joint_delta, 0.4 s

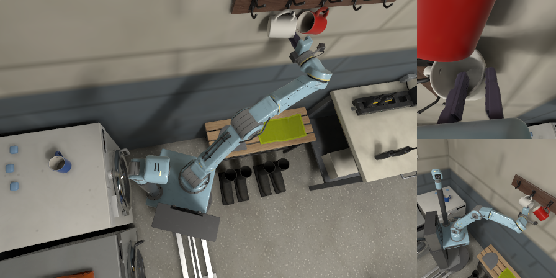R joints 34 25 -12 60 62 101 140, 606 -218 670, 77 63 -2, 15 -21 -97, 26. Torso joints 590. Base. Camera -148 62 1446, 31 -6 -95, 22 -97 14

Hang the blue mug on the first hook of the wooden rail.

R551502499491472570474500 B500500500
